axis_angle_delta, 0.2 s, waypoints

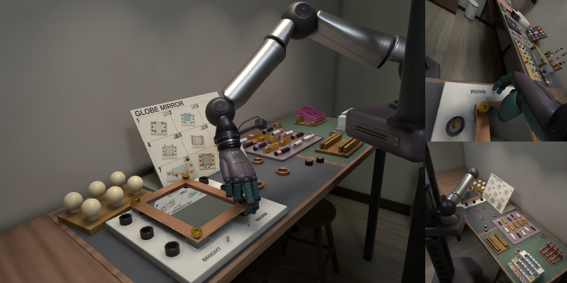R 20 523 64, 0 0 -100, -100 -5 0, 37, tips 13 22 124, 24 75 125, 6 75 125, -10 40 66, -21 39 60. Base. Camera -599 739 436, 93 -22 -31, -24 -97 -6

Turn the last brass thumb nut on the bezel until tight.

position: 1.7 -1.4 0.0; rotation: 0.73 0.45 0.52 0.1; gripper: 4.0; thumb: 0.1 -0.3 0.0; index: 0.1 0.0 0.0; middle: 0.0 0.1 0.0; ring: 0.0 0.0 0.0; little: 0.0 0.0 0.0
base: 0.0 0.0 0.0
